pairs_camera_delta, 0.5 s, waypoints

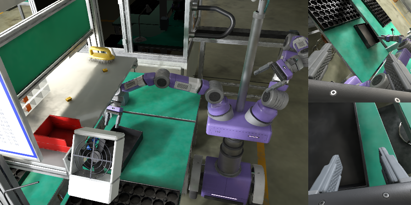R -272 143 1707, -21 98 3, -92 -21 33, 66. L 513 -102 1260, -86 48 17, -37 -82 44, 94. Camera 1234, -3 -80 -60

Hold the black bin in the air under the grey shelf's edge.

R: position x=-4 y=+27 z=+9 rotation rx=-0.1 ry=-0.3 rz=+0.1 | L: position x=+0 y=+0 z=+0
